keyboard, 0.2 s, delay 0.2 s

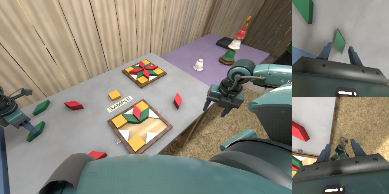R 293 448 321, 0 100 0, 91 0 -40, 63. L -493 489 269, -1 100 0, 84 1 -54, 53. Base. Head -26 48. Camera 543, 0 74 67, 100 0 0

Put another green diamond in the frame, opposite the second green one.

-
